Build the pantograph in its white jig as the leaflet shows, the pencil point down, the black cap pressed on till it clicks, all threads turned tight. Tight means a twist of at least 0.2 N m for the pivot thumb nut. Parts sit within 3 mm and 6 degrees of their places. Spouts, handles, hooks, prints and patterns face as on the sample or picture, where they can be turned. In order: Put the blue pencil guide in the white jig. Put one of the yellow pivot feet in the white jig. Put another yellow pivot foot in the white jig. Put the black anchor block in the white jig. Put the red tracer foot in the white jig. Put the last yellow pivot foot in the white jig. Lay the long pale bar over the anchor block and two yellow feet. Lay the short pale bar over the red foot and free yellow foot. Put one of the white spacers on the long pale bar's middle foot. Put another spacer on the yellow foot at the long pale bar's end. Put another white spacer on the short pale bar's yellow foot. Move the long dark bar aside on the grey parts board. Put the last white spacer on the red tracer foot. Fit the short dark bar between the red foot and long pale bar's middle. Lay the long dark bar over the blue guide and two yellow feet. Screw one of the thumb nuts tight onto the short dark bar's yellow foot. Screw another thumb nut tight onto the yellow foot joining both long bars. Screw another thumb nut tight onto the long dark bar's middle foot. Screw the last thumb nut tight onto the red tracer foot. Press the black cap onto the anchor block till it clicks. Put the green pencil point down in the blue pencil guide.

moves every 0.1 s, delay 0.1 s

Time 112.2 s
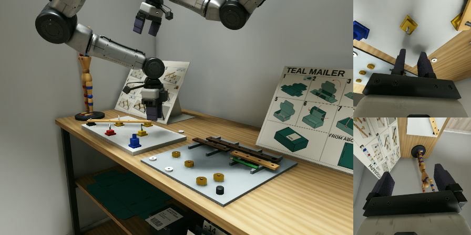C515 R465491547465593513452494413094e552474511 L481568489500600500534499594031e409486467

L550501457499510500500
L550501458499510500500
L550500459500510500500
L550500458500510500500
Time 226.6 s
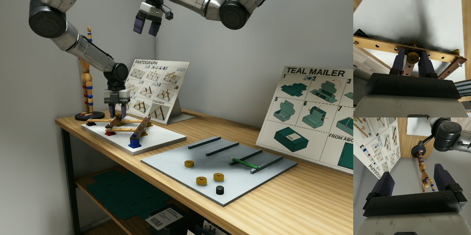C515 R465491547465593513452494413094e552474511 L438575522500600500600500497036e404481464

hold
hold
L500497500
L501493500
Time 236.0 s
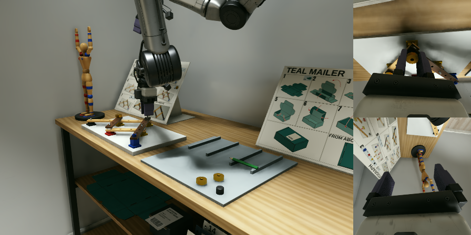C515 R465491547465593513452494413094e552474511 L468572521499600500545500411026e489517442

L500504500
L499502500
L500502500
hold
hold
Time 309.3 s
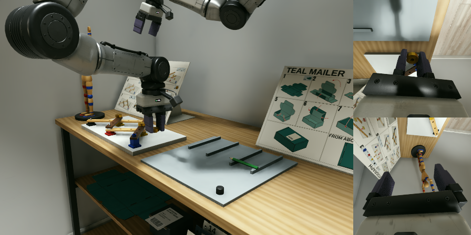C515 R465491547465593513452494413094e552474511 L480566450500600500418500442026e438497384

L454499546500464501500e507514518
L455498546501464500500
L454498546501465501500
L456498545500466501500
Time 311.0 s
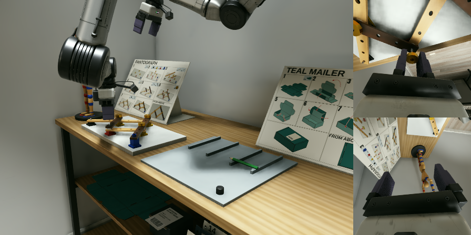C515 R465491547465593513452494413094e552474511 L436568492500600500521500402026e447513412

L502502500500452500500
L502503500500452500500
L500504501500452501500e541507513
L500506501500452501500e538505516
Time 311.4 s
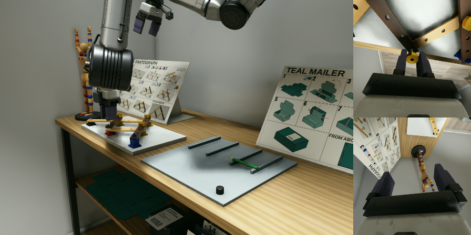C515 R465491547465593513452494413094e552474511 L436569492500600500576500435026e463517415

L500507500500452500500e538503518
L501508500500455500500e536501519
L501507500499472501500
L500506500
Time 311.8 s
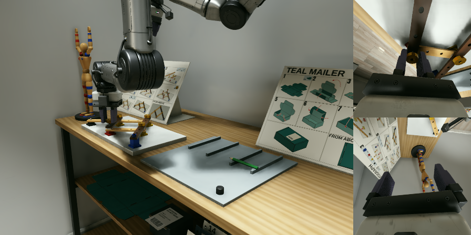C515 R465491547465593513452494413094e552474511 L436572492500600500600500500026e479518423

L499504500500499500500
L499502500
hold
hold
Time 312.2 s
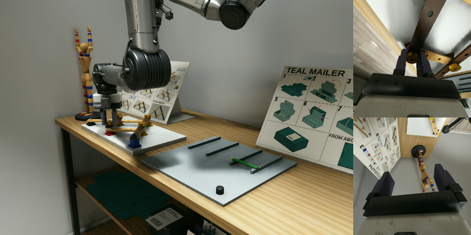C515 R465491547465593513452494413094e552474511 L436573492500600499600500509026e481518425

L500502500500515500500
L500501500500531500500
L499501500501545500500e464499481
L500501500501554500500
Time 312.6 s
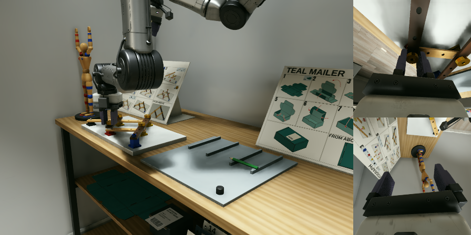C515 R465491547465593513452494413094e552474511 L436573492500600499598500480026e477518423

L499501500500559500500e449493482
L500501500500560500500
L500501500500560500500
L500501500500560500500e448486494
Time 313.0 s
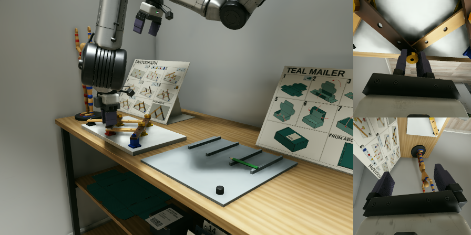C515 R465491547465593513452494413094e552474511 L436573492500600500549500413026e457516415

L500501500500559500500
L500501500500559500500
L500501500500560500500
L500501500500560499500
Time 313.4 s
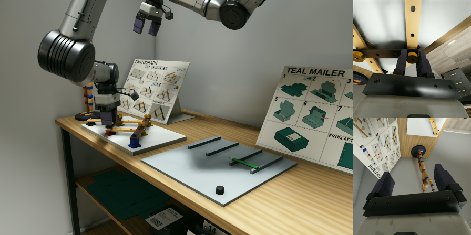C515 R465491547465593513452494413094e552474511 L436573493499600500466500406026e437509413

L500501500499560499500
L500501499500560500500
L500501499500559500500
L500501499499559500500
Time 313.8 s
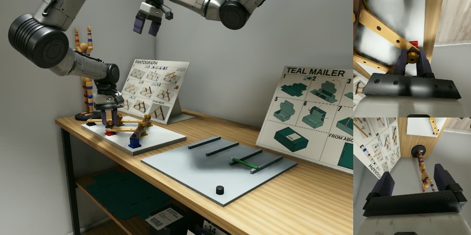C515 R465491547465593513452494413094e552474511 L436573493500600501406500466026e419501417

L500501499499560500500
L500501499500560500500
L500501499500560500500
L499501499500559501500
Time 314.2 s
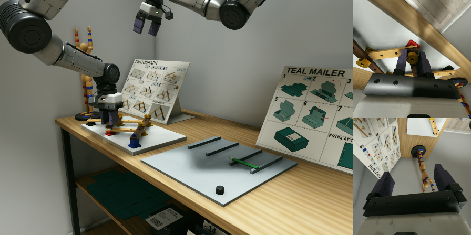C515 R465491547465593513452494413094e552474511 L436573493501600501413500550026e407492425

L499501499500559501500
L499501499500559500500
L499501499500560500500
L499501500500560501500
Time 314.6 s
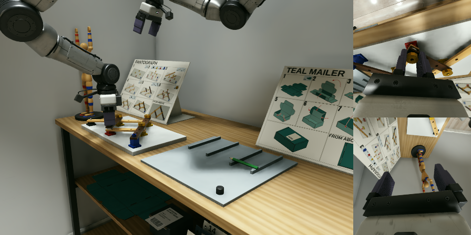C515 R465491547465593513452494413094e552474511 L436573492501600500482500598026e400485433

L499501500500559501500
L499501500500559500500
L499501500500559500500
L500501499500559500500
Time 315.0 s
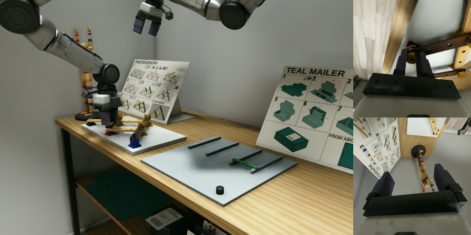C515 R465491547465593513452494413094e552474511 L436573492500600500563500578026e396479440

L500501499500559500500
L500501499500558500500
L500501499499550500500
L499501499499538500510
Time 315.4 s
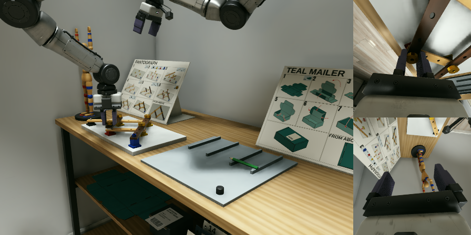C515 R465491547465593513452494413094e552474511 L436574492500600500600500504026e394475446

L499501499500521500500
L499501499500508500500
hold
hold
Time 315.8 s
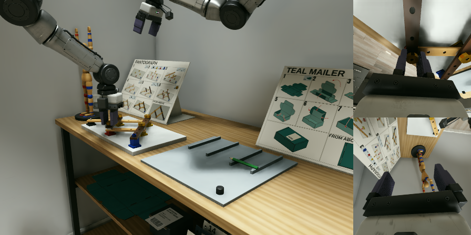C515 R465491547465593513452494413094e552474511 L436574492500600500597500476031e393474448

hold
L500500500500497500500
L500500500500485500500
L500500500500470500500
